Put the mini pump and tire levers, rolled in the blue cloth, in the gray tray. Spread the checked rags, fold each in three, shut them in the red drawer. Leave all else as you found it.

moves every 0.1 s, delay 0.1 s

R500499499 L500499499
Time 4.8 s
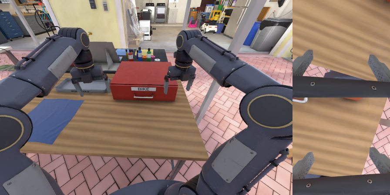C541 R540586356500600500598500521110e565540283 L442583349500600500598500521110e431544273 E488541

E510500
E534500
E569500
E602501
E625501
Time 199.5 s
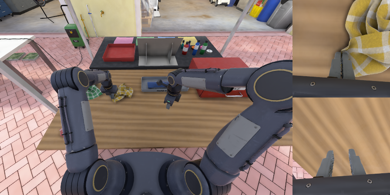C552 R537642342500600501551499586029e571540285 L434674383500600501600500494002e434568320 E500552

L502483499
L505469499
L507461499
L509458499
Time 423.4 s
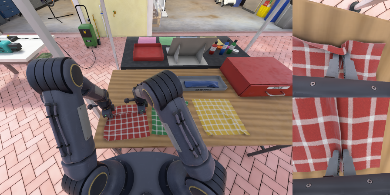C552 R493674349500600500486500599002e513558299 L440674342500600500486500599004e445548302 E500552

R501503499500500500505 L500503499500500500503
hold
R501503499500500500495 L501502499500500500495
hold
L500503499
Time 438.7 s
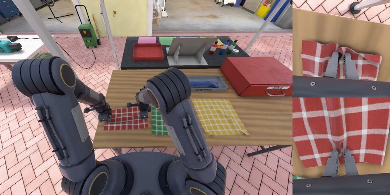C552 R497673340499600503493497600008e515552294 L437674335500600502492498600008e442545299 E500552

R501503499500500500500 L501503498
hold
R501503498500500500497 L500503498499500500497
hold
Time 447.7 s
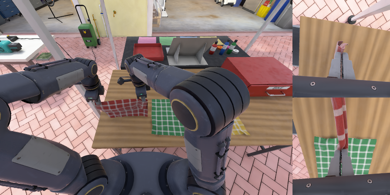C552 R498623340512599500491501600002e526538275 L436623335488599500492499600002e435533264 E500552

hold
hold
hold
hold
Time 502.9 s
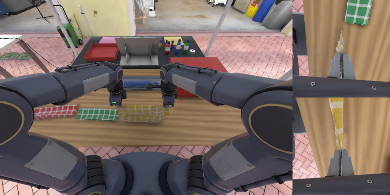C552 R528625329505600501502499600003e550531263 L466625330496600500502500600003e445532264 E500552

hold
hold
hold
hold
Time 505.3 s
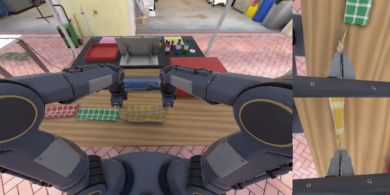C552 R528629331505600500502500600003e548532266 L466629332495600500502500600003e448532267 E500552

R500509515500500500500 L500509515
R500509516e487505514 L501509515
R500509516 L501509515
R500509514 L500510514
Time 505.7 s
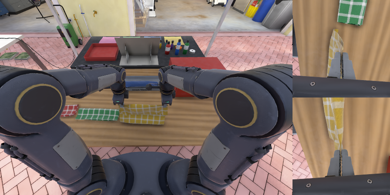C552 R528633337505600499502500600003e543534272 L467633338495600500502500600003e453533273 E500552

R501510513 L500510514
R500511513 L500511513
R500512513 L500511513
R500512512 L500512512
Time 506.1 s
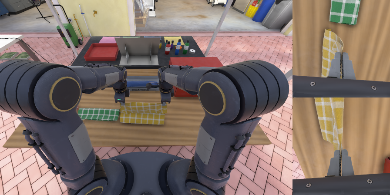C552 R528638343505600499502500600003e539536279 L467638344495600500502500600003e457536280 E500552

R500512512 L500512512
R500511512 L501512512
R500511512 L501512512
R500512511 L500511512
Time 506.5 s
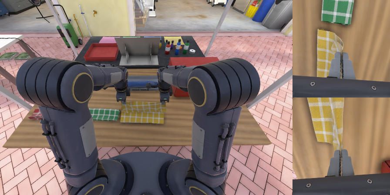C552 R528643348505600500502500600003e536539285 L467643349495600500502501600003e461539286 E500552

R500512512 L500511512
R500512511 L500511511
R501509509 L500510508
R501506506 L500506506
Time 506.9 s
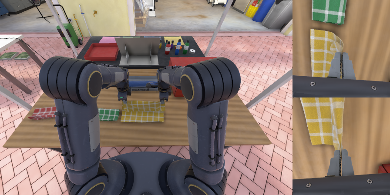C552 R528647353505600499502500600003e534543291 L467647354495600500502500600003e463542292 E500552

R500502503 L500502503
hold
L500500499
hold
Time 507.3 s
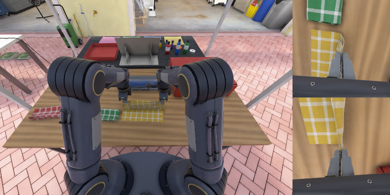C552 R528650355505600500502500600003e534544293 L467650356495600500502500600003e463543294 E500552

hold
hold
L500499499
hold
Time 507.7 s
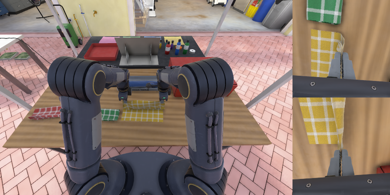C552 R529650355505600500502500600003e534544293 L467650356495600500502500600003e463543294 E500552

hold
hold
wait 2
R500502500 L499501503
R499505502500501500500 L498504507500501500500
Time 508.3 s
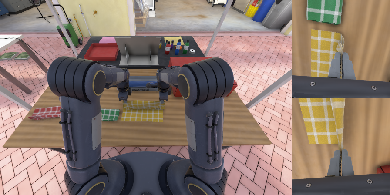C552 R529650355505600500502500600003e534544293 L467650356495600500502500600003e463543294 E500552

R498507503500503500500 L498506509500502500500
R497507501501503500500e492505504 L498507507501503500500
R498507496501502500500 L498506500
R498506492 L498505493
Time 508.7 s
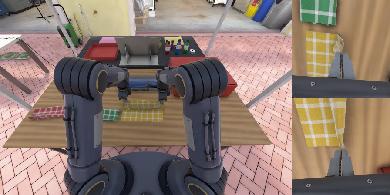C552 R528652356505600500505500600003e532546294 L466652360495600500505500600003e464545297 E500552

R498505487 L498505487
R498505484 L498505484
R498505482 L498505482
R499505484 L498505483
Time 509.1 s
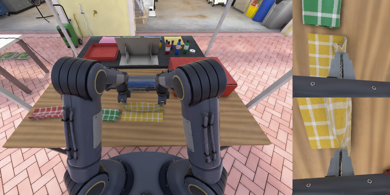C552 R527655352505600500506499600003e531545293 L465655356495600501505500600003e463544296 E500552

R498507485 L499507484
R498508486500500501500 L499507486500500499500
R499509487 L499508488
R499509487500500501500 L498509488500500499500
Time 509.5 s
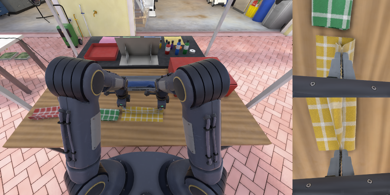C552 R526658346505600500506499600003e531544291 L465658350495600501505499600003e462543294 E500552

R499509488500500501500 L499510488
R499509488 L499510488500500499500
R500510489500500501500 L499510488
R499511489500500502500 L499510489500500498500
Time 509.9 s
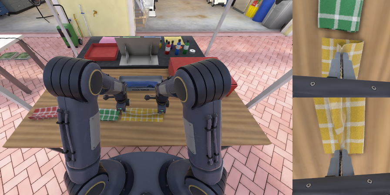C552 R526662342504600500506500600003e531544291 L464661346496600501505500600003e462543294 E500552

R500511489 L500511490
R500511490 L499511489
R500511491500500501500e496503504 L500512490500500499500
R499511491 L500511491
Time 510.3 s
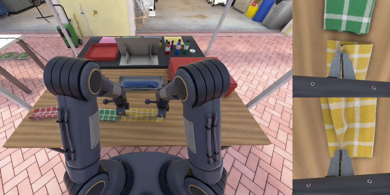C552 R525667337502600500506500600003e531544292 L464667341498600501505500600003e461544295 E500552

R499509493500500501500 L500509493500500499500
R500507494500500501500 L500506494
L500503497500500499500
hold
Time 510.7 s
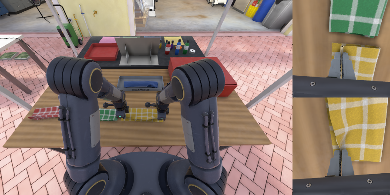C552 R525671335500600500506500600003e530545294 L463671338500600501505499600003e461545297 E500552

hold
hold
hold
hold
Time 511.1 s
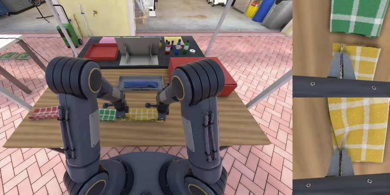C552 R525671334500600500506500600003e531546294 L463671338500600500505500600003e460545297 E500552

R500499498500500500510 L500502498500501500510
R500499497500500500521 L499502496500501501521
R499499494 L499502493
R499499491 L499502491
R499498487 L500500488
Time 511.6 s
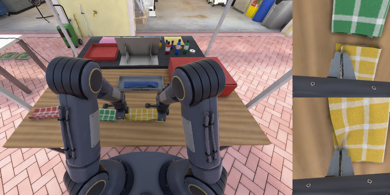C552 R525671333500600500506500600003e531545293 L463671337500600500506500600006e460545297 E500552

R500498486500500500508 L500498487500500500505
R500498489 L500497489
R500496494500500501503 L499496493500500500503
R500491497 L500491497
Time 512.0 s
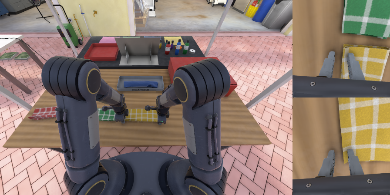C552 R525671329500600500506500600025e531544291 L463671332500600500506500600025e460543295 E500552

R500485499500500500505 L500484500500500500505
R500480501 L501480502
R500478504500500500506 L500479503500500500506
R501478509 L501478509
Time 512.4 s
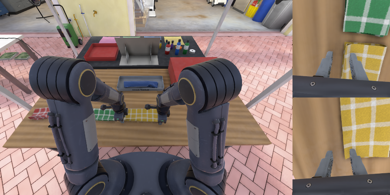C552 R525666328500600500505500600033e533541287 L463667332500600500506500600033e459541290 E500552

R501478514500500500503 L501477514500500500503
R501481514 L501481515
R501486511e499499497 L500486511
R501493506e497500499 L500493506
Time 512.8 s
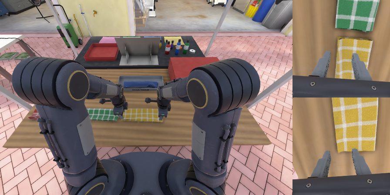C552 R525657333500600500506500600042e536539283 L463657337500600500506500600042e457538287 E500552

Re498500500 L500497501
hold
hold
hold
R507497502501500500500 L500499500500504500500
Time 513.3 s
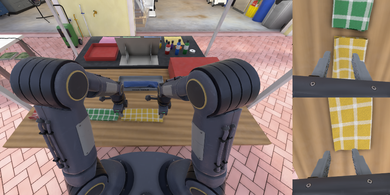C552 R525655335500600500506500600042e535539283 L463655339500600500506500600042e457538286 E500552

R516495506501500500497 L500499501500508500500
R527492510502499500500 L501498502500512500500
R533490513502499500500 L501498502500514500500
R536490513503499499500 L500497502500516500500
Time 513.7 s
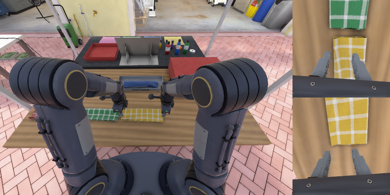C552 R531653337500600501505499600042e539538283 L463655339500600500516500599042e456538287 E500552

R535491513503499499496 L500498502500516500500
R534491513 L500498502500516500500
R535491514502499500500 L501498501500516500500
R535492514503499500500e514501503 L500498502500516500500
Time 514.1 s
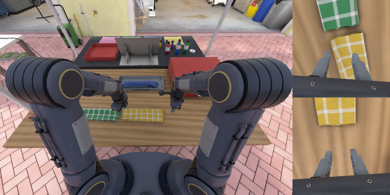C552 R545650343500600504504496600036e547537283 L463654340500600500538500593042e454539288 E500552

R534494513503499499496 L500499502500516500500
R533495513503499499500 L500499502500516500500
R533496513 L501499501500516500500
R534497513502499500500 L501499501500517500500
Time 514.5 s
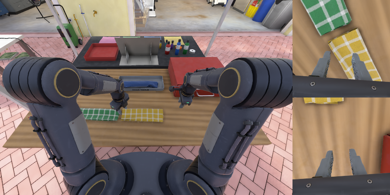C552 R560647349500600508502492600032e553538285 L464654342500600500558500581042e451539288 E500552

R533498513503499500497 L500499501500516500500
R533498513 L500499501500516500500
R533499513503500500500 L501499501500516500500
R532500514503500500500 L501500502500516500500
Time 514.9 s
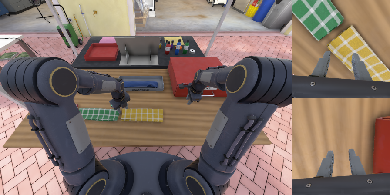C552 R573646354500599511501489599029e560539288 L464654342499600500575501566042e449539289 E500552

R532500513e509508512 L501500501500516499500
R532499513502500499500 L500500501500517500500
R531499513503500500497 L501500501500516500500
R531500513503500500500 L502500501500516500500
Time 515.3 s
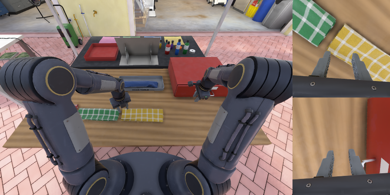C552 R587646360500599514501486599029e564543292 L464654343500600500589500546042e447540290 E500552

R532500513503500500500 L502501501500516500500
R531500513 L501501501500516500500
R531500513502500500500 L502501500500516500500
R531501512502500500500 L501501501500516500500
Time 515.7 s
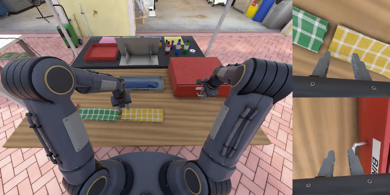C552 R600647366500598518501482598026e571547296 L465654344500600500597500525042e446541291 E500552

R530501512503501500500 L502501501500516500500
R524501510 L501500500501513500500
R517500507502500499500 L501500500501509499500
R507499503 L500500499500504499500
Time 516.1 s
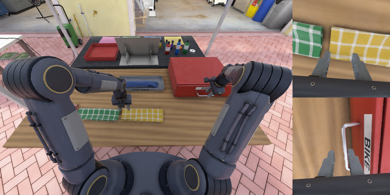C552 R611647370500598520502480598026e576552300 L466655344499600500600501505042e445541292 E500552

R502499500
hold
hold
R499500500
R499502500
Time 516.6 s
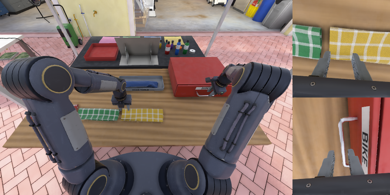C552 R614648372501598521501479598026e577552301 L466655344500600500600500499042e444542293 E500552

R499504500
R500505500
R500505501e498504506
R499505501
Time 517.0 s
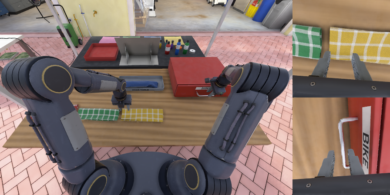C552 R614649372501598521501479598026e578553302 L466655344500600500600500499042e444542293 E500552

R499505500
R499505500
R500505500
R499505501
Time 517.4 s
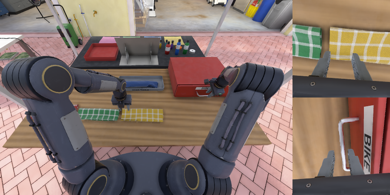C552 R614652373501598521501479598026e577555303 L466655344500600500600500499042e444542293 E500552

R499505501
R499504501
R500504500
R500505500
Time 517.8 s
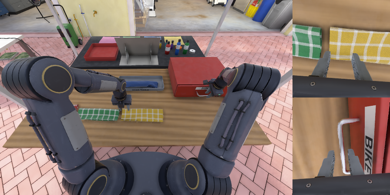C552 R614654373501598521501479598026e578556304 L466655344500600500600500499042e444542293 E500552

R500505500
R499505500500500501500
R499505500
R500505501
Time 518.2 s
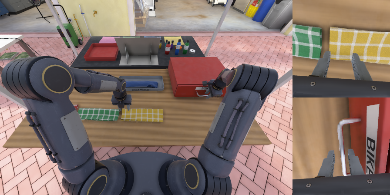C552 R614657374500598521501479598026e578557306 L466655344500600500600500499042e444542293 E500552

R499504501
R499505501
R499504500
hold
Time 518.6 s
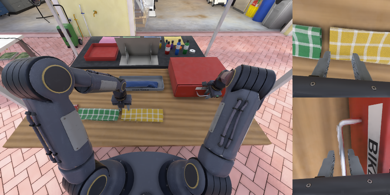C552 R614659374500598521501479598026e579559307 L466655344500600500600500499042e444542293 E500552

hold
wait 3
R499498499
hold
hold
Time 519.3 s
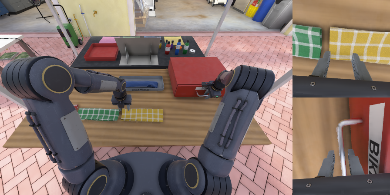C552 R614660375500598521501479598026e579559307 L466655344500600500600500499042e444542293 E500552

hold
R499499499500500500474
hold
hold
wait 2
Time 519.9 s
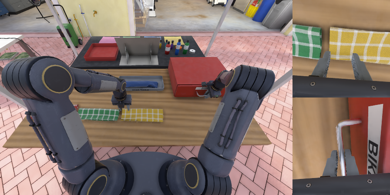C552 R614659375500598521501479598010e579559307 L466655344500600500600500499042e444542292 E500552

hold
R500500497499501500500
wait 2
R500500496
R500500494
R500500492
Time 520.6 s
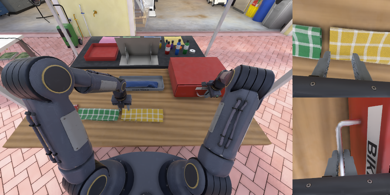C552 R614659375500598521500479598010e579559307 L466655344500600500600500499042e444542292 E500552

R500500489
R500500487
R500500487
R500500488
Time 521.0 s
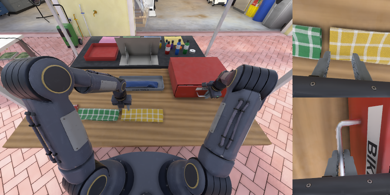C552 R614659373500598522499478598010e579558305 L466655344500600500600500499042e444541292 E500552

R500500487
R500500487
R500500487
R500500487
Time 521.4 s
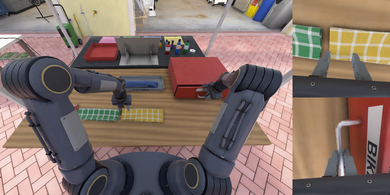C552 R614659371500598522499478598010e579556304 L466655344500600500600500499042e444541292 E500552

R500500487
R500500487
R500500487
R500500487
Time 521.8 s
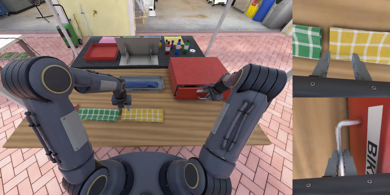C552 R614659368500598522499478598010e579555302 L466655344500600500600500499042e444541292 E500552

R500500487
R499500487
hold
hold
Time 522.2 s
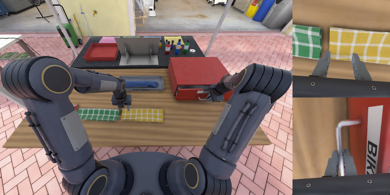C552 R614659366500598522499478598010e580554300 L466655344500600500600500499042e444541292 E500552

hold
R500500490
R500500485
R500500479e498495495 L499499499
